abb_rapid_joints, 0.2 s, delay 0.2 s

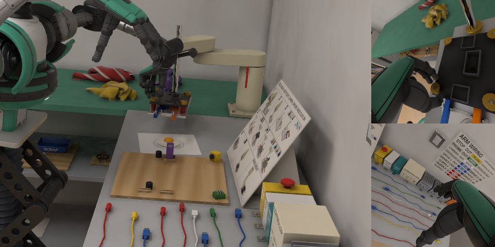R joints 11 98 36 94 97 -95 9, 394 -472 456, 0 0 -100, 100 0 0, 96, tips 15 -12 123, 21 106 124, 4 106 125, -13 107 122, -28 104 102. L joints 113 74 -117 110 -100 115 -19, 365 429 135, 0 1 -100, 61 -79 -1, 33, tips 15 -23 125, 24 -70 125, 6 -70 125, -10 -40 66, -22 -39 60. Torso joints 296. Base. Camera 566 -1638 713, -4 95 -31, 99 7 8
T_ROB_R: MoveAbsJ [11.3,97.7,36.3,94.3,97.1,-95.3,8.9], vmax, fine, tool0;
T_ROB_R: g_MoveTo 96.0;
T_ROB_R: Set_thumb [15.0,-12.0,123.1];
T_ROB_R: Set_index [21.1,105.7,124.2];
T_ROB_R: Set_middle [4.0,106.2,125.3];
T_ROB_R: Set_ring [-12.5,106.7,121.6];
T_ROB_R: Set_little [-28.2,104.4,102.2];
T_ROB_L: MoveAbsJ [112.8,74.4,-117.1,110.2,-100.3,115.3,-19.4], vmax, fine, tool0;
T_ROB_L: g_MoveTo 32.6;
T_ROB_L: Set_thumb [15.0,-22.8,124.6];
T_ROB_L: Set_index [23.8,-70.3,125.4];
T_ROB_L: Set_middle [5.8,-70.4,125.0];
T_ROB_L: Set_ring [-9.6,-40.0,65.6];
T_ROB_L: Set_little [-21.6,-39.1,59.5];
Set_torso [296.2];
Set_base [0.0,0.0,0.0];

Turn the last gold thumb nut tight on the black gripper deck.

T_ROB_R: Set_thumb [14.9,-11.9,123.1];
T_ROB_R: Set_index [21.1,105.6,124.3];
T_ROB_R: Set_middle [3.9,106.2,125.3];
T_ROB_R: Set_ring [-12.6,106.7,121.6];
T_ROB_R: Set_little [-28.2,104.3,102.2];
T_ROB_L: MoveAbsJ [112.6,74.6,-117.2,110.6,-100.5,115.0,-19.3], vmax, fine, tool0;
T_ROB_L: g_MoveTo 24.0;
T_ROB_L: Set_thumb [15.0,-28.8,124.6];
T_ROB_L: Set_index [23.8,-65.3,125.4];
T_ROB_L: Set_middle [6.8,-66.4,125.0];
T_ROB_L: Set_ring [-9.7,-40.0,65.7];
T_ROB_L: Set_little [-21.3,-39.1,59.3];
Set_base [0.0,0.1,0.0];
